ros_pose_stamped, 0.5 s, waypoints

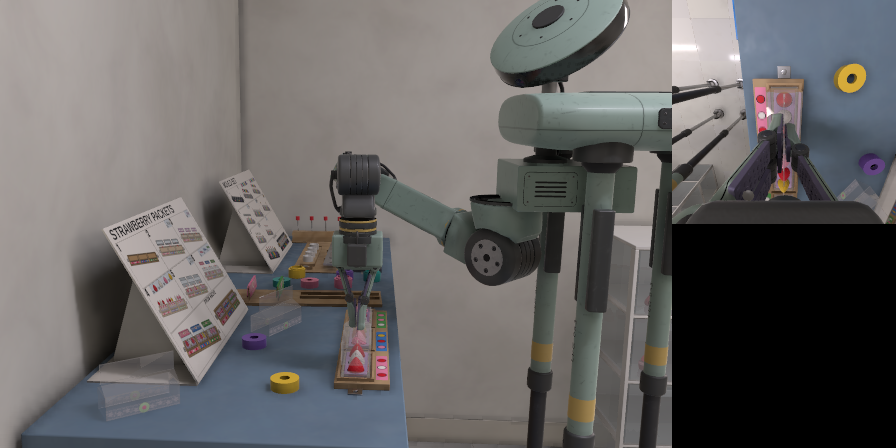R 498 154 106, 0 0 -100, 100 0 0, 1. Base. Camera 468 1220 447, 6 -98 -16, -100 -6 1
pose: {position: {x: 0.4985, y: 0.1538, z: 0.1062}, orientation: {x: -0.708, y: -0.706, z: 0.000, w: 0.001}}
gripper: {position: 0.0009}
base: {forward: 0.0000, left: 0.0000, turn_left: 0.000}

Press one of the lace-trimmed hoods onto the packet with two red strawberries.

pose: {position: {x: 0.4983, y: 0.1538, z: 0.1018}, orientation: {x: -0.708, y: -0.706, z: 0.000, w: 0.001}}
gripper: {position: 0.0000}
base: {forward: 0.0000, left: -0.0001, turn_left: 0.000}
